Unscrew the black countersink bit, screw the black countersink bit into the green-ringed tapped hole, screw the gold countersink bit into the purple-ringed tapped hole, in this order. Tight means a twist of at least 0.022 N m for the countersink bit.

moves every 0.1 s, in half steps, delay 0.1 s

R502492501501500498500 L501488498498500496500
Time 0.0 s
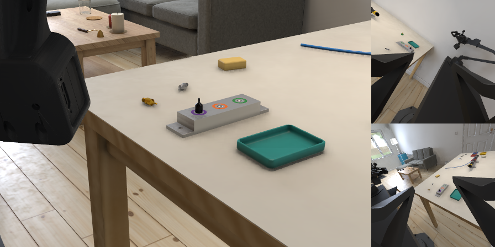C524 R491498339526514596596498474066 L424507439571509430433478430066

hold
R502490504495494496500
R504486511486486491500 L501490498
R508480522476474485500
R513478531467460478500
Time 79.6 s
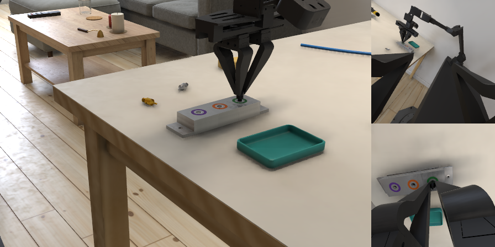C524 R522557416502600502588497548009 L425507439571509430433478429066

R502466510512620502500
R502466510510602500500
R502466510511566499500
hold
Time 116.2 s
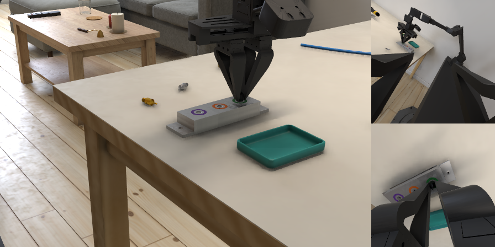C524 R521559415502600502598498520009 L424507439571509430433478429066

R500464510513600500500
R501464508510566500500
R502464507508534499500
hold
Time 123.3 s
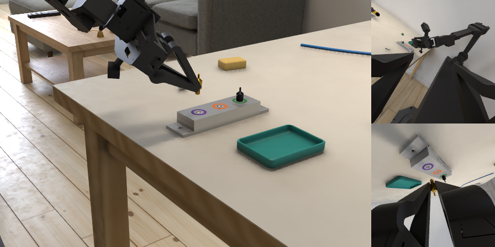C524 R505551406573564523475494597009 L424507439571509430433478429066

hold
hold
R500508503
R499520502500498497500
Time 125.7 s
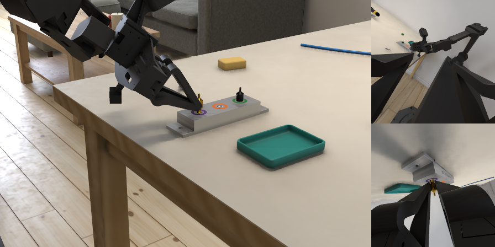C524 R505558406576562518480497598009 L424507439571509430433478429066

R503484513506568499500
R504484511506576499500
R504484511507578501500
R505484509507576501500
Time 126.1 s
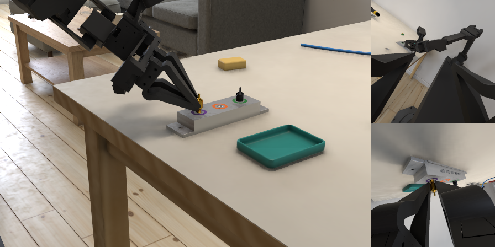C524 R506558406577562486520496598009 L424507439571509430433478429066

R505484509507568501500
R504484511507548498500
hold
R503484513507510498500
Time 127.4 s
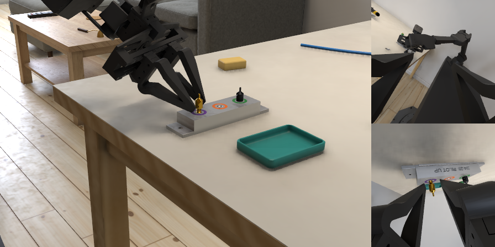C524 R506558406569563464547500588026 L424507439571509430433478429066

R502436507471430569500
R504438508472416575500
R505446507476410576500
R505452507483406571500
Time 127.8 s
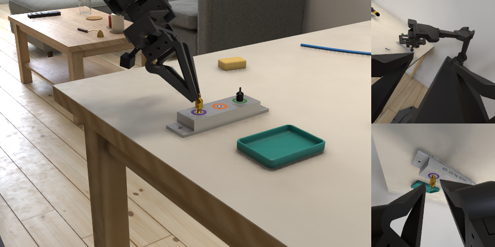C524 R506555406553580473501532595026 L424507439571509430433478429066

R505458507489402566500
R504462508496400561500
R504466508501398555500
R502472510509398549500
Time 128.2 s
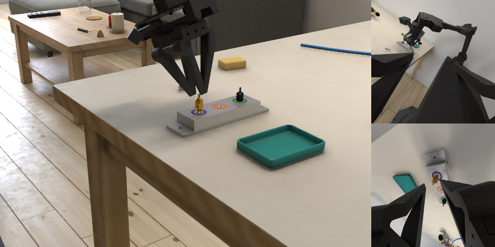C524 R507554406530594485438531572026 L424507439571509430433478429066

R501476508514400543500
R500478510518412535500
R501478508520430527500
R501476508517454517500
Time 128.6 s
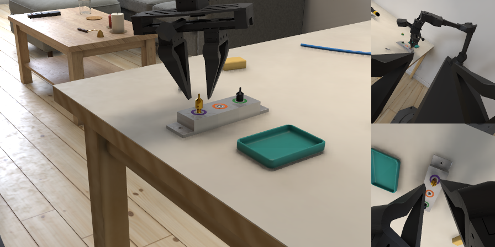C524 R507555406509600498404510526026 L424507439571509430433478429066

R502472510516472508500
hold
hold
hold
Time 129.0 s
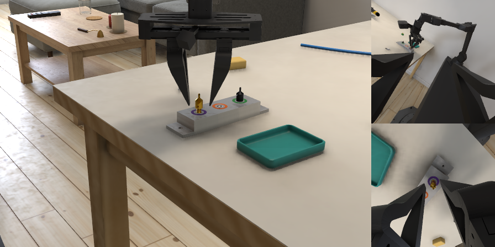C524 R507557406502600503400502510026 L424507439571509430433478429066

hold
R504462508508500499474
hold
R504462508
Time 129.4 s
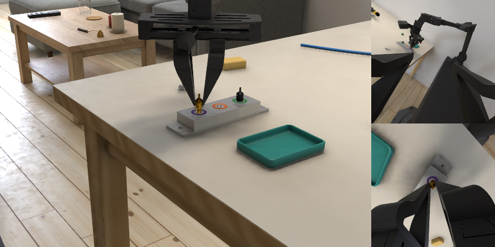C524 R506557407502600503400501509009 L424507439571509430433478429066

hold
R504464508507508498500
R505468509508548499500
R505472509509594502500
R505472509507628504500
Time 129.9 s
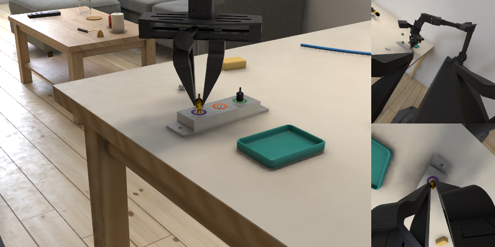C524 R507557406502600503405501531009 L424507439571509430433478429066

R505472509509640505500
R505472509509644505500
R505472509509644505500
R504472508509644505500
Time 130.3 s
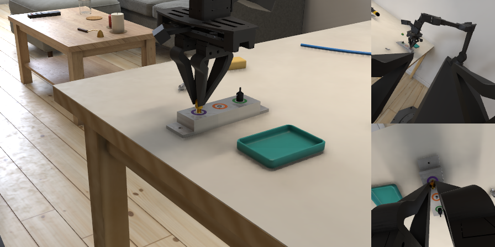C524 R507557406502600503460498592009 L424507439571509430433478429066

R504472508509644505500
R504472508510644503500
R501472508510646503500
R501472508510646503500
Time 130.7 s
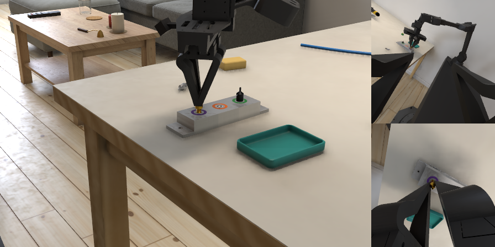C524 R507557406501600502542497590009 L424507439571509430433478429066

R500472510510644503500
R500474510510644503500
R498474512512640502500
R498474512512626502500
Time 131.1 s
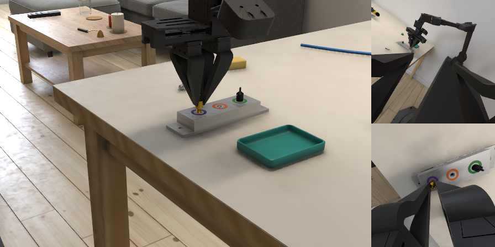C524 R507557405501600502596498528009 L424507439571509430433478429066

R498474512510604500500
R500474513510566500500
R501474511510532498500
hold
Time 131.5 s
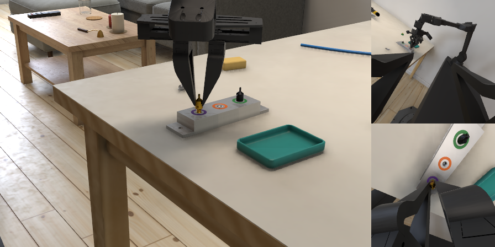C524 R506557405501600502598499481009 L424507439571509430433478429066

hold
R501474511508500496513
hold
hold
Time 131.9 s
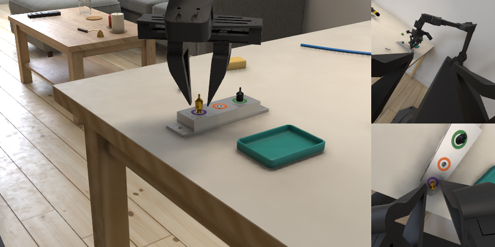C524 R506557406502600503598499480022 L425507439571509430433478429066

R501474508
R501474508507492498500
R502474507504452495500
R502472507502402494500
R502470507502366491500
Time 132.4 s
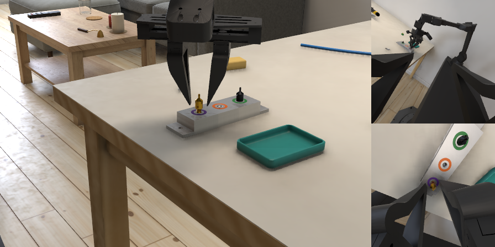C524 R506557406502600503600499494022 L424507439571509430433478429066

R502468507502354491500
R504466508505352491500
R502464510505352491500
R502464510505352491500
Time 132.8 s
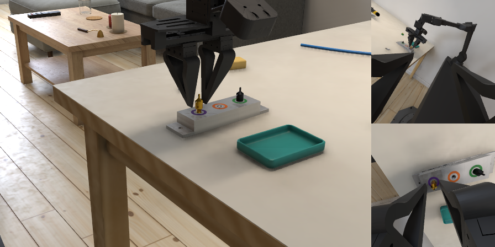C524 R506557405502600503570497571022 L424507439571509430433478429066

R502464510505354491500
R502464510505352491500
R501464508505352491500
R501464508505352491500
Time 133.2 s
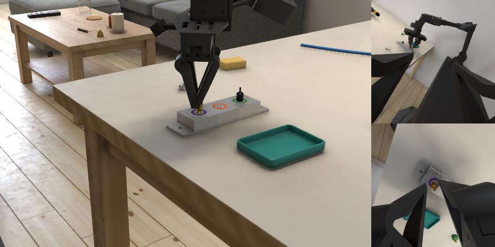C524 R506557405502600503490498600022 L424507439571509430433478429066

R501464508505352491500
R501464508505352491500
R502464510505352491500
R501464508505352491500
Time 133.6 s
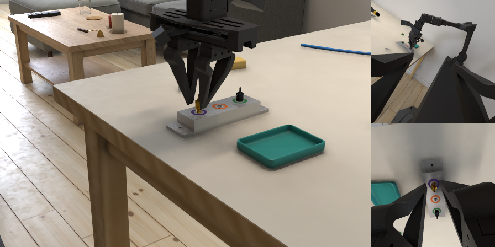C524 R506557405502600503417500556022 L424507439571509430433478429066

R501464508505352491500
R501464508505352491500
R501464508505352491500
R501464508505354491500
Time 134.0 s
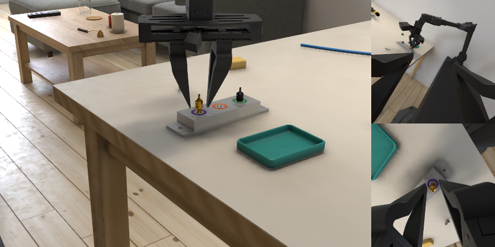C524 R506557405502600503404502472022 L424507439571509430433478429066

R500464510505354491500
R500464510505352491500
R500464510505352491500
R500464510506352489500
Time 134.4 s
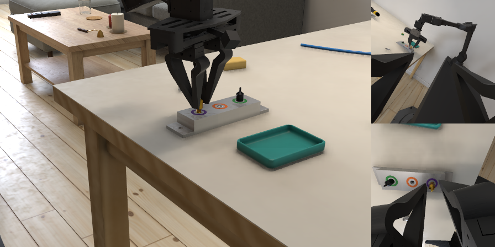C524 R506557405501600503459503409022 L424507439571509430433478429066

R502464510506352489500
R502464510506352489500
R501464508505354491500
R501464508505372491500
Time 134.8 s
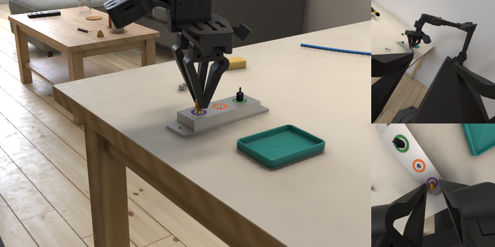C524 R506557405502600503544502410022 L424507439571509430433478429066

R501464508505396491500
R501464508506434492500
hold
R501464508508488496500
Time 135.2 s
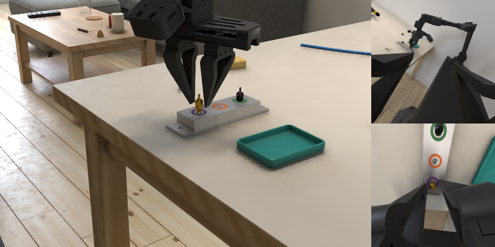C524 R506557405502600503585500448022 L424507439571509430433478429066

hold
hold
R502462510508500496478
hold
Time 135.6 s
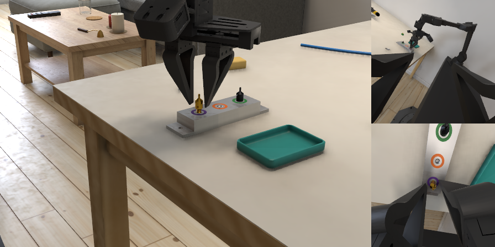C524 R506557405502600503587500450021 L424507439571509430433478429066

hold
hold
R502464510508508499500
R501468511508546499500
R503472513509590502500
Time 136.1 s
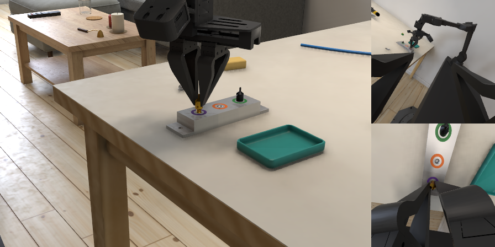C524 R506557405502600503585500448009 L424507439571509430433478429066

R503474513509622505500
R501474514509634505500
R503474515509636505500
R504474514509638505500
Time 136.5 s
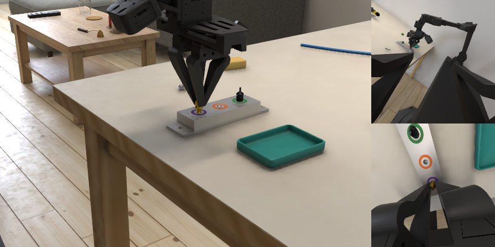C524 R506557406502600503533503406009 L424507439571509430433478429066

R504472514509638505500
R504472514509638505500
R505472512509638505500
R505472512509638505500
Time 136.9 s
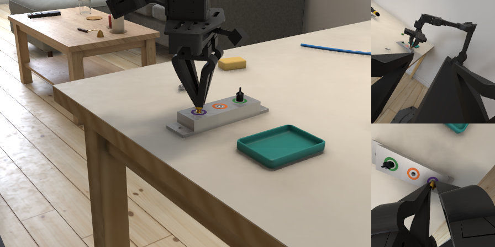C524 R506557406502600503454504411009 L424507439571509430433478429066

R505472512509638505500
R505472512509638505500
R505472512509638505500
R507472511509638505500
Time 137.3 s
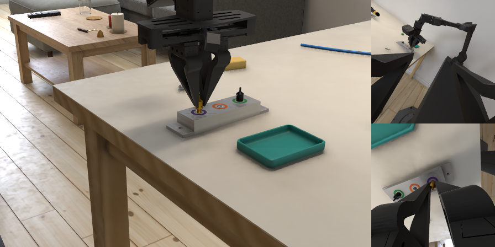C524 R506557406502600504404503472009 L424507439571509430433478429066

R507472511509638505500
R507472511509638505500
R505472509509638505500
R505472509509638505500
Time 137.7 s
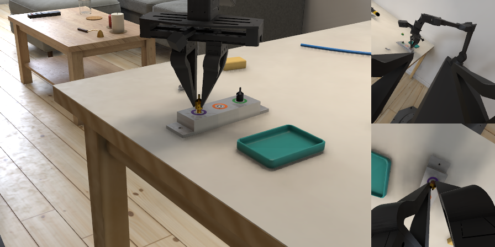C524 R507557406502600504414500551009 L424507439571509430433478429066

R505472509509638505500
R505472509509638505500
R504472508509638505500
R504472508509638505500
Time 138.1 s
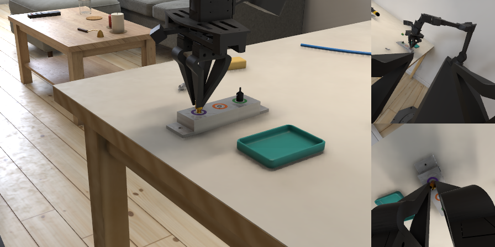C524 R507557406502600503478497598009 L424507439571509430433478429066

R504472508509638505500
R502472510509638505500
R501472508510638503500
R501472508510638503500
